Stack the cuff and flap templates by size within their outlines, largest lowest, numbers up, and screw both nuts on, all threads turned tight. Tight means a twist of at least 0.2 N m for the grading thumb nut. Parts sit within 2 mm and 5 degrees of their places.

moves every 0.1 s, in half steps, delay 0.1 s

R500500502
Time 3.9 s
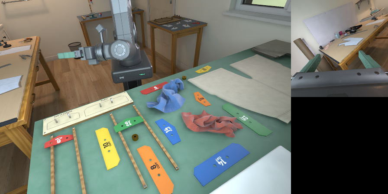C538 R413558404401507512514535593110e471471434

R500502502
R500512502e500514500
R500526502e500528502
R500540502e500540500
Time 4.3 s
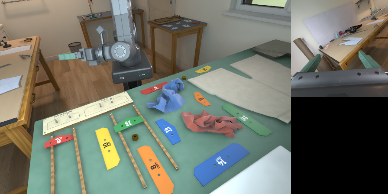C538 R413560404401507512514535593110e471472433

R500548502e501546494
R500552502e500548490
R500546502e499544496
R500540502e500542502
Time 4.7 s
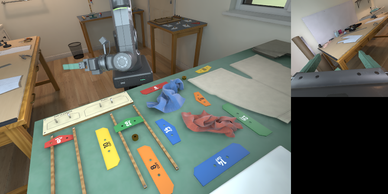C538 R413571404401507512514535593110e471482432

R498538502e499540504
R498542502e500542500
R500542502e500542500
R500540500e500542500
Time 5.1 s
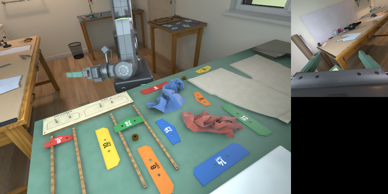C538 R413580404401507512514535593110e471491432

R500538500e500540502
R500538502e500540502
R500538502e500540502
R500532502e499536508
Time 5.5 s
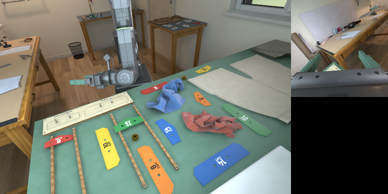C538 R413589404401507512514535593110e471500432

R500520502e498526512
hold
hold
hold
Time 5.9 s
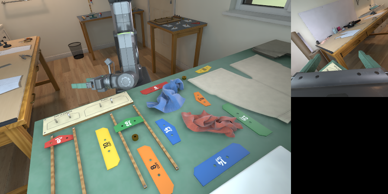C538 R413592404401507512514535593110e471506434

hold
hold
R515502493
R532506485497500496500
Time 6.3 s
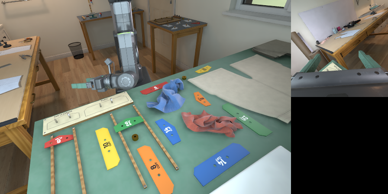C538 R413592404401507512514535593110e471506434

R549510478491500485500
R559514474486502474462
R572516468482504466500
R583520460479504461500
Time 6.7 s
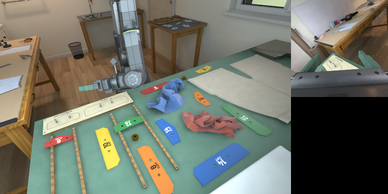C538 R425595398403521512520539590110e476505436

R590520457477506457500
R594520456477508457500
R596522456479510457500
R596522456478510455500
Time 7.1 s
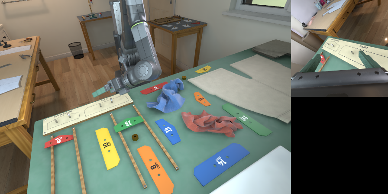C538 R445599389415551510537545581104e481502442

R598520455478512455500
R598518455480514455500
R598518455482514454500
R600518455482514454500
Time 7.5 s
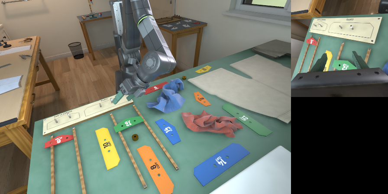C538 R466604379438578508559540570072e484502444

R600518455484516454500
R598518455486518454500
R594516456489518455500
R590516459489516459500
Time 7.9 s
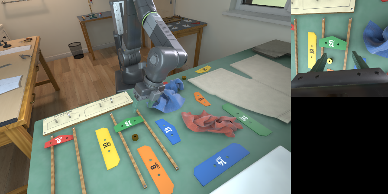C538 R488608369468595504578524558072e486504442

R581516464492514463500
R568514470494514466500
R555514475496510474500
R543514481497506482500
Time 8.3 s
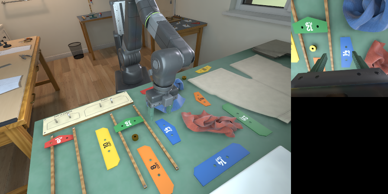C538 R505611361493600501588505548072e488506439

R532512487498504490500
R521510490
R510506496
hold
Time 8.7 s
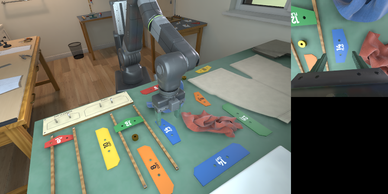C538 R512614358499600500589500546072e490508435

R498498502
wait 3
R498498502
hold
R498498502
hold
hold
R500512502
R503528504500500498500
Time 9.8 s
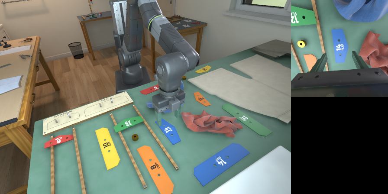C538 R512614358500600500589500546072e491509435

R505544505
R503548506
R503546504
R503538504
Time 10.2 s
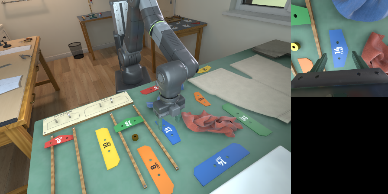C538 R513622359500600500589500546072e493511432

R500526502
R498516502
R498508502
hold
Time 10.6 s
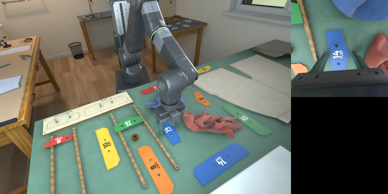C538 R513629359500600500589500546072e494513430

hold
R498498500500502500479
hold
hold
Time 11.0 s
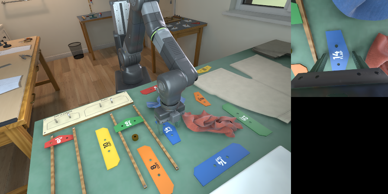C538 R513629359500600500589500545072e494513430

hold
hold
R500498502
R500498502500500500492
hold
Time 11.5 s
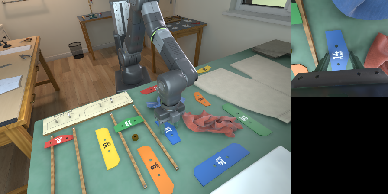C538 R513629359500600500589500545057e494513430

hold
R496482501500498500500
R492462503500496500500
R481442505498486498500
R465434508500476500500
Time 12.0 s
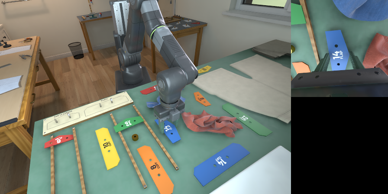C538 R513625359500600500588500547057e493512431

R437438512500468500500
R413450514500462500500
R396466519500462500500
R392480520500462502500
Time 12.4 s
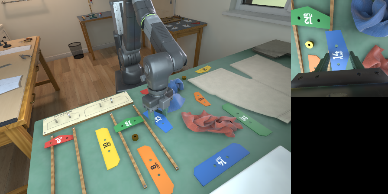C538 R500613361501600500576500565057e484505439

R392490520500462502500
R391496518500460502500
R390498520500460500500
R390498520500462500500
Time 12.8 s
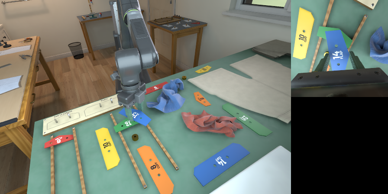C538 R477610365500600500554500584057e474501443

R390498520500462502500
R392500520500460502500
R392500520500460502500
R392498520498462500500
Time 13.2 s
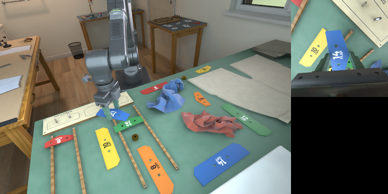C538 R453610369501600500527499596057e465500445

R392498520498462500500
R392498520500462502500
R392500520500460502500
R392500520500460502500
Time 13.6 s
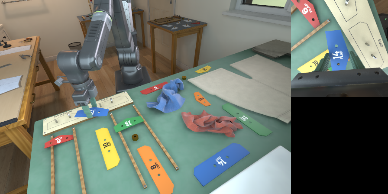C538 R429610373501600500499500600057e456500445

R396504519500462502500
R401506516500464500500
R414508516500468500500
R425510514500474502500
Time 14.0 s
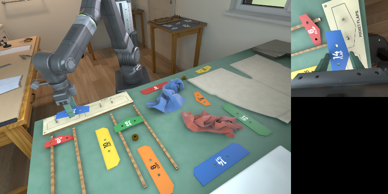C538 R406611376501600500470500595057e447502443

R441512512498480502500
R455516510498486500500
R471514507
R483512505500498502500
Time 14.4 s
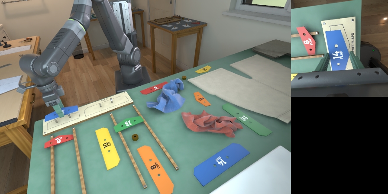C538 R392614379500600500456500590057e440505440

R492506503
hold
hold
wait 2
R504498501
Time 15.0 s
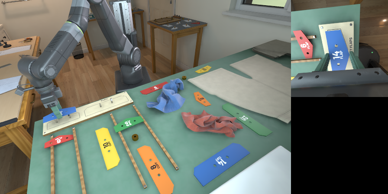C538 R390616379500600500455500589057e438506439

R504496501
hold
R502498502
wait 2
R502506502500498500500
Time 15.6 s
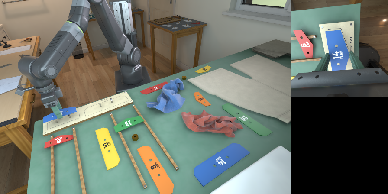C538 R390616379500600500455500589057e438505439

R503514504
R502514502
R500510502
R500510502
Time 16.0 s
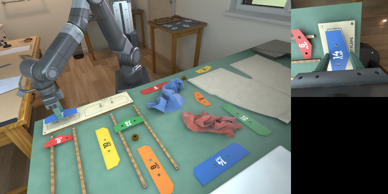C538 R390619379500600500454500589057e438506438

R500512502
R502516502
R502520502
R502520502
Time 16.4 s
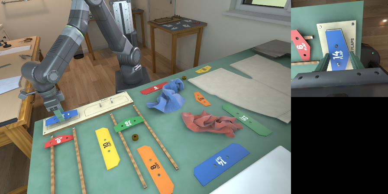C538 R390622379500600500454500589057e437507437

R502518502
R502514502
hold
R502502502
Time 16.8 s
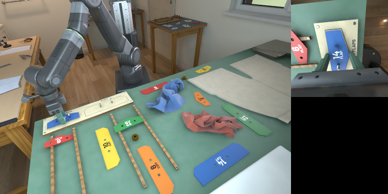C538 R390626379500600500454500589057e436509435

hold
hold
R502498502
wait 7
R502498502500500500511
hold
hold
R500500502500498498500
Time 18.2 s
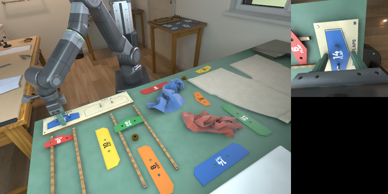C538 R390626379500600500454500589068e436509435

hold
R500498502500500500500
hold
hold
R504480501
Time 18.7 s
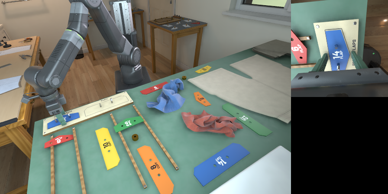C538 R390626379500600500454500589068e436509435

R508462499498500502500
R523446492497500505500
R544442487495500507504
R569448476495500509500
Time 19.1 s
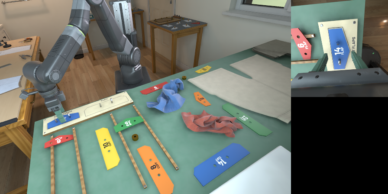C538 R392619378499600499454500589068e439506438

R588462469494500511500
R600476465494500511500
R604486465494500511500
R604494465494498511500
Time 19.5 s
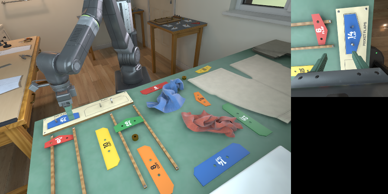C538 R410611372491599495454500589072e451501443

R604496465494498511500
R604498465494500511500
R603500463492500512500
R603500463492500512500
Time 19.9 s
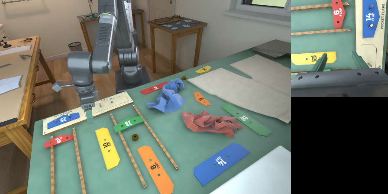C538 R433610364482598491453500588072e462500443

R604498465494500511500
R604496465494498511500
R604498465493498509500
R602498465493500509500
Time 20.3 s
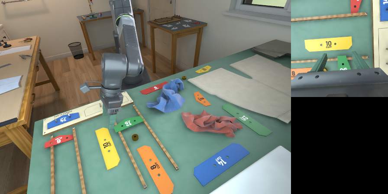C538 R455610356473595486453500588072e472502440

R601498463494500511500
R602498465494500511500
R604498465492500512500
R602496465492498512500
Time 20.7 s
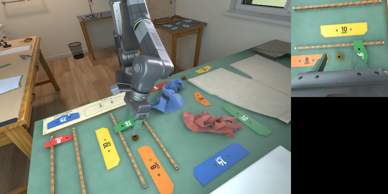C538 R478610348465592482453500588072e484507435

R601498463494498511500
R601498463494500511500
R604498465493500509500
R602496465493498509500
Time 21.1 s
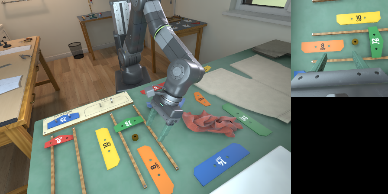C538 R500609339457587477453500588072e497515429

R601498463494498511500
R601500463494500511500
R602502465494500511500
R596506466492498512500
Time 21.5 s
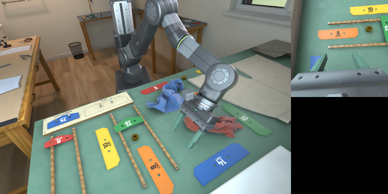C538 R523609331450582473452500588072e512528423

R590514467494498511500
R578520471493500509500
R565526477495500507500
R548526484497500505500
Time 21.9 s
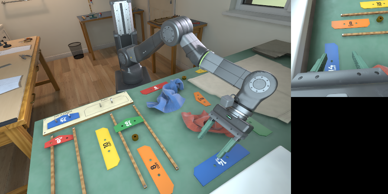C538 R543612324444577469452500588072e527548417

R533528489497500505500
R519524491
R512518496
R506508499
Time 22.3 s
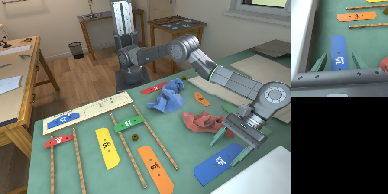C538 R551619321441574468452500588072e533564414

hold
hold
hold
hold
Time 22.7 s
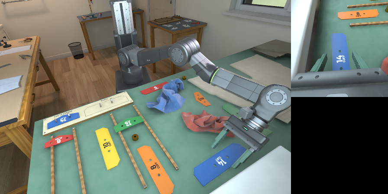C538 R552620321441574468452500588072e534566414

hold
R494498501
hold
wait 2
R496510503
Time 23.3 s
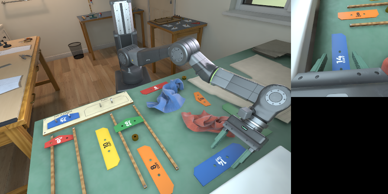C538 R552620321441574468452500588072e534566414

R496522503500498498500
R498526502
R498524502
R498522502
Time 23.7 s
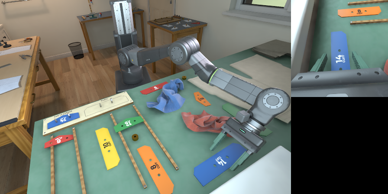C538 R552624321442574467451500587072e534565414

R498514502
hold
hold
R498498500500500500479
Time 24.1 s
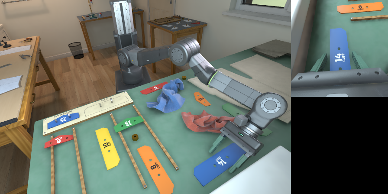C538 R552627321442574467451500587072e534566414

hold
hold
hold
hold
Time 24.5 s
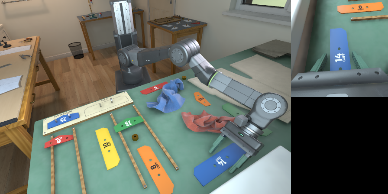C538 R552627321442574467451500587064e534567414

R498498502
hold
R498498502500500500492
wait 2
R496480503
R494460503
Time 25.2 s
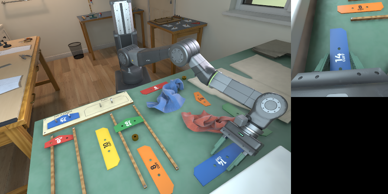C538 R552627321442574467451500587057e534567414

R489436508
R480424513
R462420527
R442424540500502500500
